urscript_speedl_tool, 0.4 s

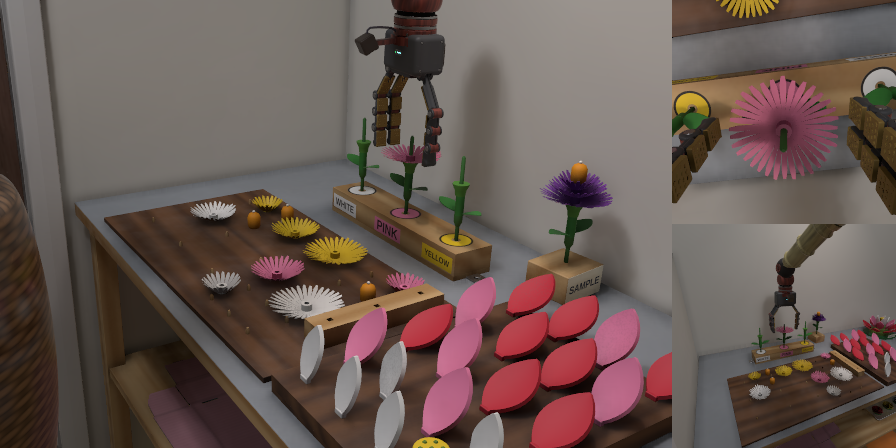R 119 338 1164, 0 100 0, -46 0 89, 109. Camera 489, 1 37 93, 100 -3 0

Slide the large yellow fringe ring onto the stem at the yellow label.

speedl(in_tool([0.139, -0.010, 0.002, 0.00, 0.00, -0.40]), a=5)
rq_move(44)
